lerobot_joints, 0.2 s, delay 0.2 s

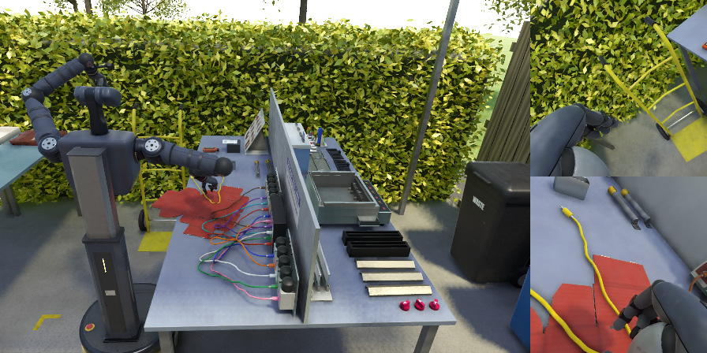R joints -49 77 11 129 13 -67 109, 359 -442 61, 12 5 -99, 64 -76 4, 14, tips 15 26 125, 15 68 125, 7 43 74, -10 40 66, -21 39 59. L joints 129 33 -82 85 91 -99 52, 531 143 588, 0 0 -100, -100 0 0, 96, tips 15 12 123, 21 -106 124, 4 -106 125, -13 -107 122, -28 -104 102. Torso joints 760. Base. Camera -1461 -625 1081, 89 -7 -45, -6 -100 4
{"right_j1.pos": -49.2, "right_j2.pos": 76.7, "right_j3.pos": 10.9, "right_j4.pos": 129.3, "right_j5.pos": 13.0, "right_j6.pos": -66.6, "right_j7.pos": 109.1, "right_grip.pos": 15, "right_thumb_x.pos": 15.3, "right_thumb_y.pos": 26.5, "right_thumb_z.pos": 124.5, "right_index_x.pos": 15.1, "right_index_y.pos": 67.7, "right_index_z.pos": 125.3, "right_middle_x.pos": 6.7, "right_middle_y.pos": 43.3, "right_middle_z.pos": 73.9, "right_ring_x.pos": -9.7, "right_ring_y.pos": 40.1, "right_ring_z.pos": 65.7, "right_little_x.pos": -21.3, "right_little_y.pos": 38.8, "right_little_z.pos": 59.3, "left_j1.pos": 128.5, "left_j2.pos": 32.9, "left_j3.pos": -82.0, "left_j4.pos": 85.0, "left_j5.pos": 90.6, "left_j6.pos": -99.0, "left_j7.pos": 52.3, "left_grip.pos": 100, "left_thumb_x.pos": 15.1, "left_thumb_y.pos": 12.0, "left_thumb_z.pos": 123.1, "left_index_x.pos": 21.1, "left_index_y.pos": -105.7, "left_index_z.pos": 124.2, "left_middle_x.pos": 4.0, "left_middle_y.pos": -106.2, "left_middle_z.pos": 125.3, "left_ring_x.pos": -12.5, "left_ring_y.pos": -106.9, "left_ring_z.pos": 121.5, "left_little_x.pos": -28.1, "left_little_y.pos": -104.4, "left_little_z.pos": 102.2, "t1.pos": 760.3, "forward.pos": 0.0, "left.pos": 0.0, "turn_left.pos": 0.0}

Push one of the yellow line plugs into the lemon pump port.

{"right_j1.pos": -48.1, "right_j2.pos": 74.7, "right_j3.pos": 15.1, "right_j4.pos": 128.2, "right_j5.pos": 15.3, "right_j6.pos": -65.0, "right_j7.pos": 112.0, "right_grip.pos": 15, "right_thumb_x.pos": 15.0, "right_thumb_y.pos": 26.0, "right_thumb_z.pos": 124.5, "right_index_x.pos": 14.9, "right_index_y.pos": 68.0, "right_index_z.pos": 125.3, "right_middle_x.pos": 6.6, "right_middle_y.pos": 43.4, "right_middle_z.pos": 74.1, "right_ring_x.pos": -9.8, "right_ring_y.pos": 40.2, "right_ring_z.pos": 65.7, "right_little_x.pos": -20.8, "right_little_y.pos": 39.0, "right_little_z.pos": 59.1, "left_j1.pos": 128.6, "left_j2.pos": 32.9, "left_j3.pos": -81.9, "left_j4.pos": 85.0, "left_j5.pos": 90.6, "left_j6.pos": -99.0, "left_j7.pos": 52.2, "left_grip.pos": 100, "left_thumb_x.pos": 15.1, "left_thumb_y.pos": 12.0, "left_thumb_z.pos": 123.1, "left_index_x.pos": 21.1, "left_index_y.pos": -105.6, "left_index_z.pos": 124.2, "left_middle_x.pos": 4.0, "left_middle_y.pos": -106.2, "left_middle_z.pos": 125.3, "left_ring_x.pos": -12.5, "left_ring_y.pos": -106.9, "left_ring_z.pos": 121.5, "left_little_x.pos": -28.1, "left_little_y.pos": -104.4, "left_little_z.pos": 102.2, "t1.pos": 759.9, "forward.pos": 0.0, "left.pos": 0.0, "turn_left.pos": 0.0}
